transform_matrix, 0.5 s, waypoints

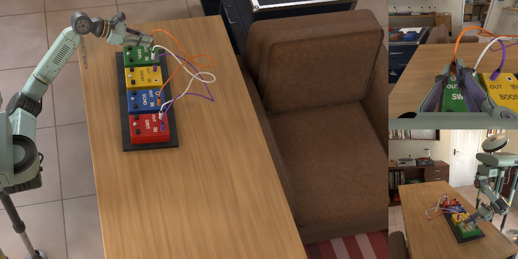R 690 505 115, 92 -7 -38, -7 -100 0, 12. Base. Camera 468 -905 1540, 17 56 -81, 97 -21 6
matrix: 0.382 -0.072 0.922 0.690 -0.029 -0.997 -0.066 0.505 0.924 -0.001 -0.383 0.115; gripper: 0.012
base: 0.000 0.000 0.000

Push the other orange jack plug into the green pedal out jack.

matrix: 0.529 -0.074 0.846 0.691 -0.041 -0.997 -0.061 0.505 0.848 -0.002 -0.530 0.095; gripper: 0.000
